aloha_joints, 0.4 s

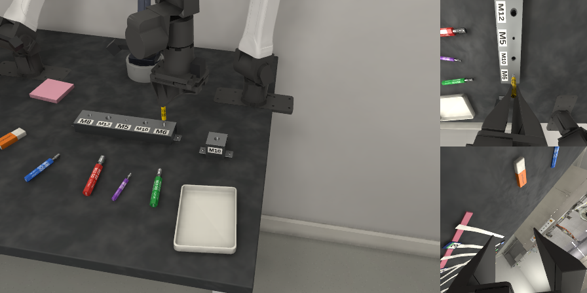R joints -17 -48 149 31 76 31, 292 -302 106, 75 3 -66, 43 74 53, 75. L joints 38 -7 118 69 91 116, 241 115 91, 1 1 -100, -98 20 0, 8. Camera 916 328 585, -74 -9 -66, -16 99 4
[0.655, -0.125, 2.061, 1.208, 1.587, 2.023, 0.11, -0.291, -0.834, 2.607, 0.541, 1.320, 0.547, 1.00]

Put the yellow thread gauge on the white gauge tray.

[0.653, -0.134, 2.065, 1.196, 1.593, 1.966, 0.33, -0.291, -0.834, 2.607, 0.541, 1.320, 0.547, 1.00]
